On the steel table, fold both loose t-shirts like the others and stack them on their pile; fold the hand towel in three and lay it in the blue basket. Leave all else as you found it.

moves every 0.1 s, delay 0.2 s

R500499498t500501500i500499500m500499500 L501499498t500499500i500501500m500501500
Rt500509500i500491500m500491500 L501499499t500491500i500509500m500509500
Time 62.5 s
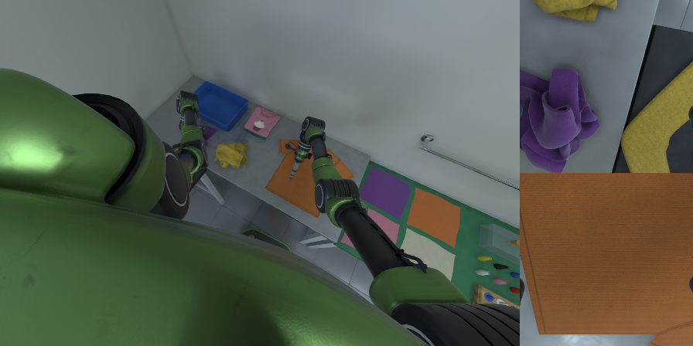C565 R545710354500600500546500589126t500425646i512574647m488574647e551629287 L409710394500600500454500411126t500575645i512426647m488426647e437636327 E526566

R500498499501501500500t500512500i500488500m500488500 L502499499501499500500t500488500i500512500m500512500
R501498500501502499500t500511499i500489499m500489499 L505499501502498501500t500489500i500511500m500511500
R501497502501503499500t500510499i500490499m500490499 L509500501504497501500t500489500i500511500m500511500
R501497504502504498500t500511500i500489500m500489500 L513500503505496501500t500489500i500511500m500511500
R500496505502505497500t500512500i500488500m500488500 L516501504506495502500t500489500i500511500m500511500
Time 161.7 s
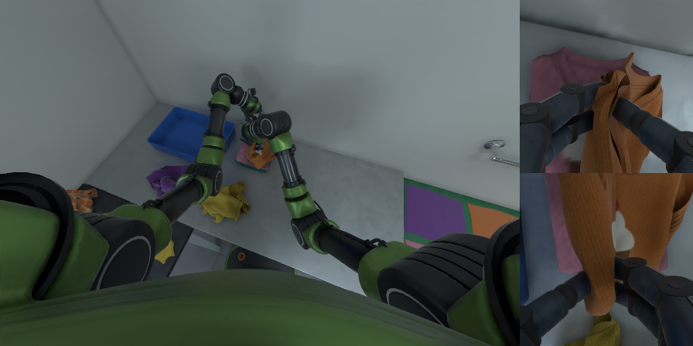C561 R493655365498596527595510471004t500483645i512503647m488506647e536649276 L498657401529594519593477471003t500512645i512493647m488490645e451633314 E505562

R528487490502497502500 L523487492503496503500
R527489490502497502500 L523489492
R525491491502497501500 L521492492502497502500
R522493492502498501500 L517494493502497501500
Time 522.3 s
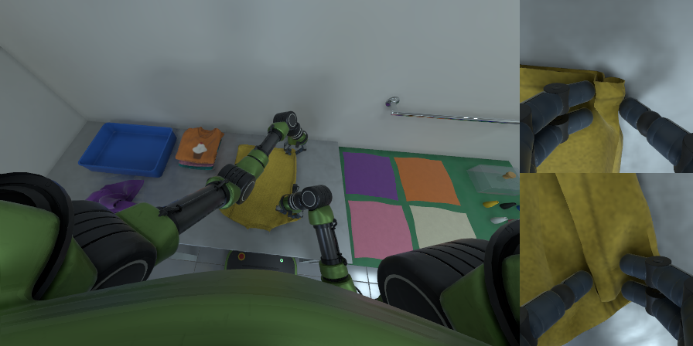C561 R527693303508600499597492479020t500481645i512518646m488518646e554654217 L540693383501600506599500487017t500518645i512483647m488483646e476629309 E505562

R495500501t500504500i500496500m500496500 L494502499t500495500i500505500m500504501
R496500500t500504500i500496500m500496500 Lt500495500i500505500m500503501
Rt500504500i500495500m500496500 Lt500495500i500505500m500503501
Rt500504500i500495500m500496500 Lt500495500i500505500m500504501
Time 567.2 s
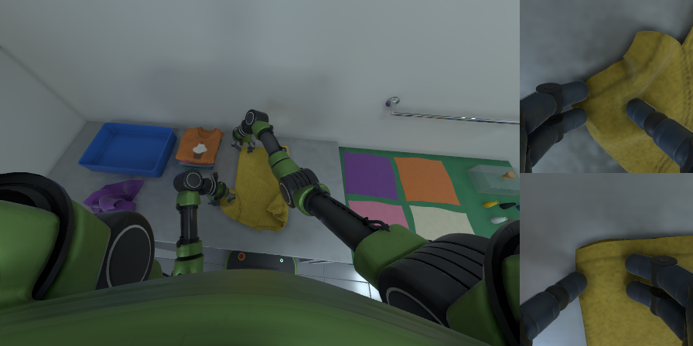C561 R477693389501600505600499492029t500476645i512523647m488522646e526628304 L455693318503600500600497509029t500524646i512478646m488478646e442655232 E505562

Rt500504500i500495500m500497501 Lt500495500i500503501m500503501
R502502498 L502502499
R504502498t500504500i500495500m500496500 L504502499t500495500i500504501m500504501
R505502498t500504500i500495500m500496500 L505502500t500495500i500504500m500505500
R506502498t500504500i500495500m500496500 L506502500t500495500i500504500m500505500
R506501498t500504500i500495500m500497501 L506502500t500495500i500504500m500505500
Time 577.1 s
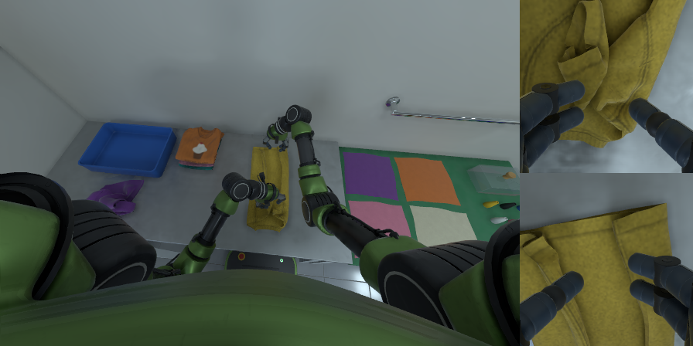C561 R517680379500600507599501487035t500473645i512525647m488525647e545644288 L506678309523597502597477509034t500526646i512475646m488475647e430655237 E505562

R514492464499507505500 L479497490498493502500
R514493458498509504500 L481498490498492502500
R514493450498509504500 L484500490498491502500
R514493444498509503500 L485502488497490503500
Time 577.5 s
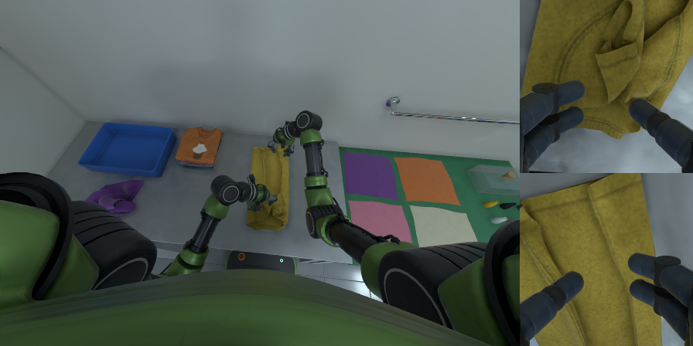C561 R522677369494600507598507480035t500473645i512525647m488525647e548650278 L498676307522598502596478518034t500526646i512475646m488475647e428654231 E505562

R513494439498510503500 L487503487497490503500
R512495436498510503500 L488505486497490503500
R510496436497510504500 L489505487498490503500
R508497437497509504500 L490506487498489503500
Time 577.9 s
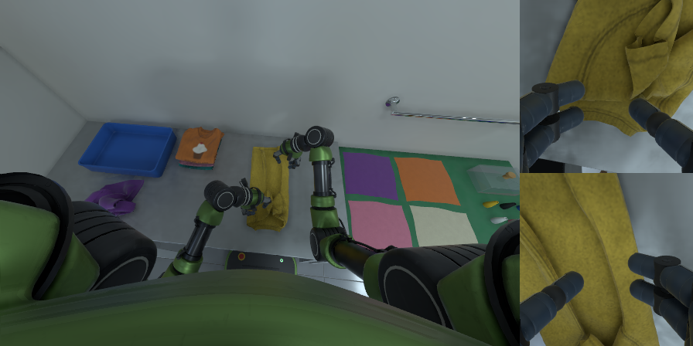C561 R526675350491599506595511469035t500473645i512525647m488525647e550655259 L492677303519598501594482529034t500526646i512475646m488475647e424651225 E505562

R505498441497509503500 L491506488498489503500
R503499445497509502500 L492505489498489503500
R500500450497509501500 L494504491497490503500
R497502453497509501500 L496503494498490502500
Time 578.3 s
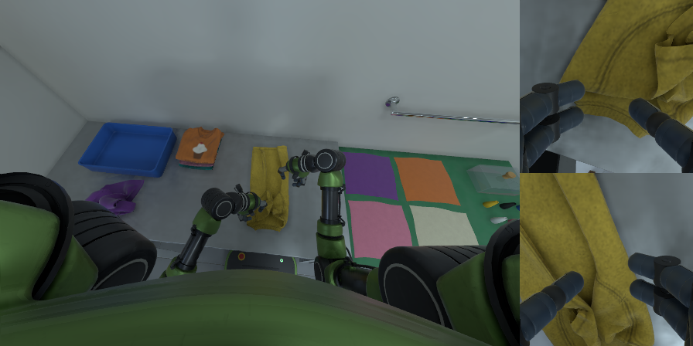C561 R528674329487599505590514458035t500473645i512525647m488525647e550657239 L489679299515599500590486542034t500526646i512475646m488475647e420649221 E505562

R494504456497509500500 L498502496498493502500
R493506458498509500500 L499501498499495501500
R491507461498508499500
R491508464498508500500
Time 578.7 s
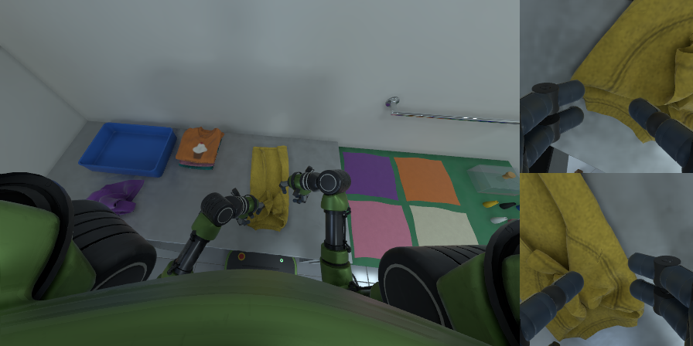C561 R527674315487599503585513450035t500473645i512525647m488525647e550656225 L487680298513599499586489551034t500526646i512475646m488475647e418648221 E505562

R490508469498507500500
R490508473498506500500
R490507478498505500500
R491506482499504500500
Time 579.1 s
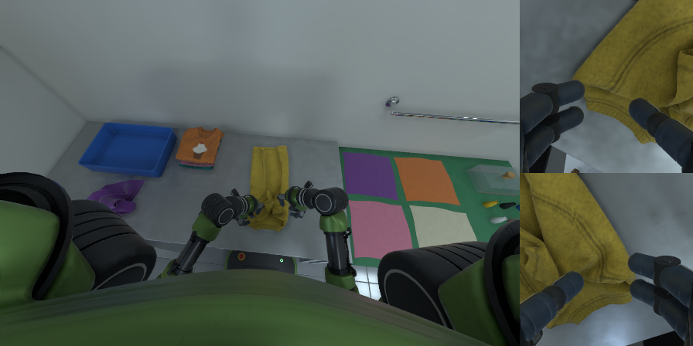C561 R523677302487599502579511440035t500473645i512525647m488525647e555651208 L487680298512599499585490552034t500526646i512475646m488475647e417648221 E505562

R492506486499504500500
R494505488
R495503492499502500500
R497502494
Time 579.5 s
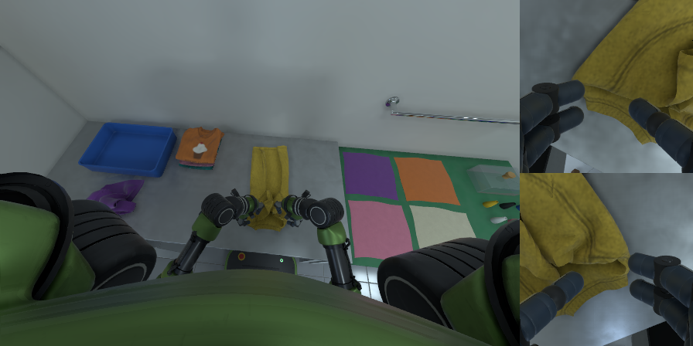C561 R520680296488599501576510436035t500473645i512525647m488525647e560648202 L487680298512599499585490552034t500526646i512475646m488475647e417648221 E505562

R498501497500501500500
hold
hold
hold
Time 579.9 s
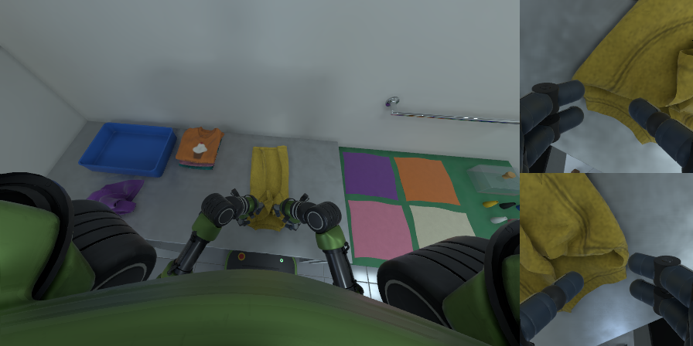C561 R519680294488599501575510435035t500473645i512525647m488525647e561647201 L487680298512599499585490552034t500526646i512475646m488475647e417648221 E505562

hold
hold
R500500501
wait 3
R500502500 L500502499
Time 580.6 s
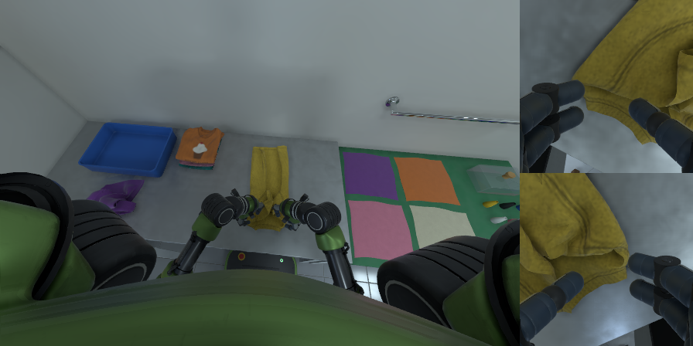C561 R519681294488599501575510435035t500473645i512525647m488525647e561647201 L487680298512599499585490552034t500526646i512475646m488475647e417648221 E505562

R500506500 L500505499
R500511501500501500500 L499511498500499500500
R501516501 L499516498
R501519501500502500500 L499519498500499500500
R501520501 L498521498500499500500
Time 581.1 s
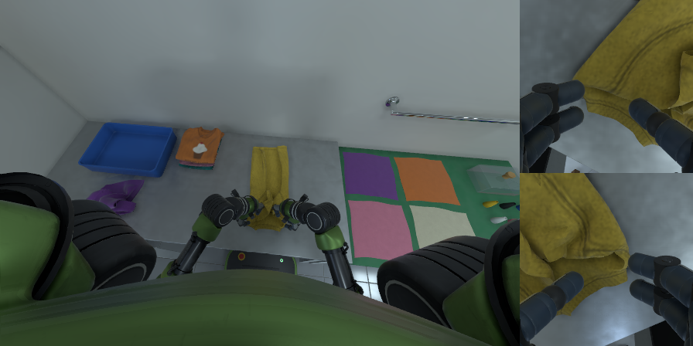C561 R519683294488599501575510435035t500473645i512525647m488525647e561647201 L487683297512599499584490553034t500526646i512475646m488475647e416647220 E505562

R501520501500502500500 L498521498500498500500
R501519502 L498520498
R501516501500501500500 L499515498
R501511501500501500500 L499511498500499500500
